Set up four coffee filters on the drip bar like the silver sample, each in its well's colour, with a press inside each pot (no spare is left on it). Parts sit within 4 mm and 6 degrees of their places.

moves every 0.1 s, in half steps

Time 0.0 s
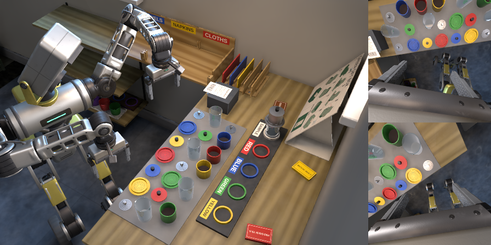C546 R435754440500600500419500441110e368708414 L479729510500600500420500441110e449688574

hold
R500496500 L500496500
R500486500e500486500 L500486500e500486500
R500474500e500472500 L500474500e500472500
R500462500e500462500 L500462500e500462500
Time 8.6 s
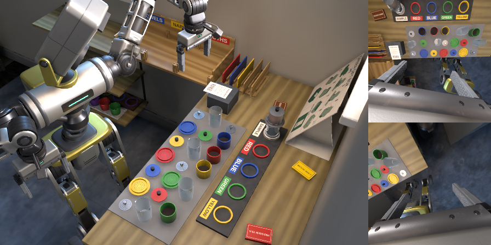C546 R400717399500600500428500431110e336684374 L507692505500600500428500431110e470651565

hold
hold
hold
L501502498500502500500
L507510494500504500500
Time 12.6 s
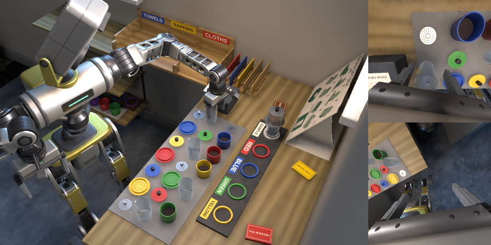C546 R400717399500600500428500431110e336684374 L532783533500600500428500431072e478725580

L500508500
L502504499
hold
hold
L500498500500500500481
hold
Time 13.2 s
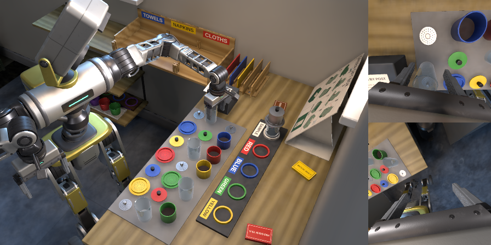C546 R401717399500600500428500431110e336684374 L532784532500600500428500431072e478725580

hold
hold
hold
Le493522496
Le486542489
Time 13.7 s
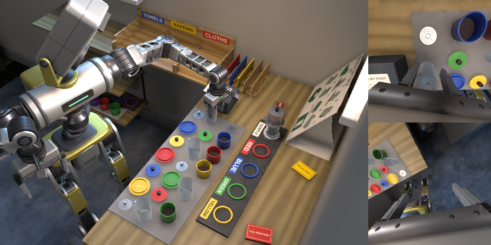C546 R401717399500600500428500431110e336684374 L532784532500600500428500431053e477727579

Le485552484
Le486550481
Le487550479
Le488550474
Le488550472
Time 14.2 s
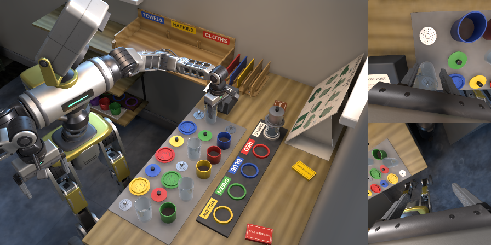C546 R401717399500600500428500431110e336684374 L532783532500600500428500431053e474741574

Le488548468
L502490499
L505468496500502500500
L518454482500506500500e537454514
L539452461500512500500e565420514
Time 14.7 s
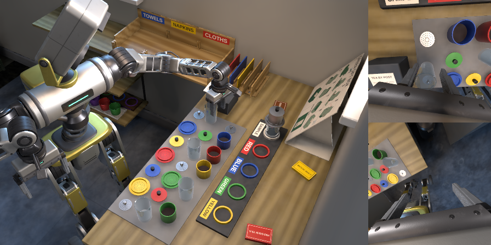C546 R400717399500600500428500431110e336684374 L535776530500600500425500433053e477743570

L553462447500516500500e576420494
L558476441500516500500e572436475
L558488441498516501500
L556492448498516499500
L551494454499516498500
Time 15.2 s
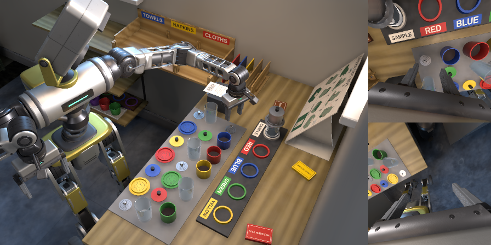C546 R401717399500600500428500431110e336684374 L550771515500600500416500446053e496726564

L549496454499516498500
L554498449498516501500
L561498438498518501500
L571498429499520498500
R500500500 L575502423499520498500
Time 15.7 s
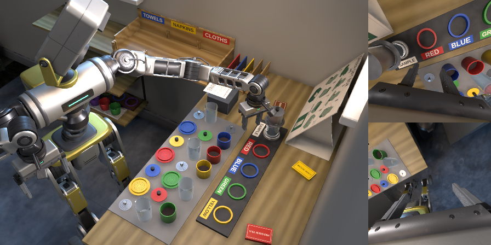C546 R401717399500600500428500431110e336684374 L567771500499600500408499460053e506729542

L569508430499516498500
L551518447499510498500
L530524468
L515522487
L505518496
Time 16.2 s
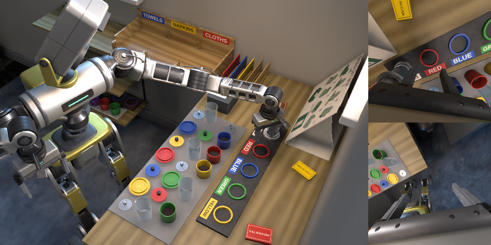C546 R401717399500600500428500431110e336684374 L577775490499600500406499466053e512725520

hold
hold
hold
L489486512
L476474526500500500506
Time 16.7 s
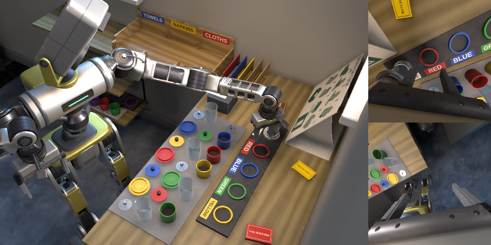C546 R401717399500600500428500431110e336684374 L575774491500600500406500466053e511726522

L456472548
L437476569500500500507
L426482580
L424486581500500500510e462464632
L436490565e467432614
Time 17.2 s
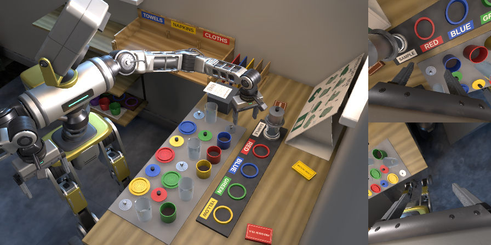C546 R401717399500600500428500431110e336684374 L557769510501600500406501466077e503726553

L450492550e474408587
L457496544e478376567
L454496543499502502500e481340541
L450496548e474332518
L446496558
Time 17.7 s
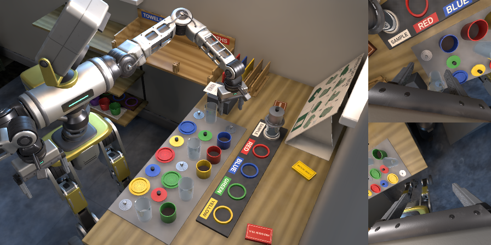C546 R400717399500600500428500431110e337684374 L544768523500600500406501467077e496690568

L440498566500498500500
L432504574
L439512568
L456520548
L474522526
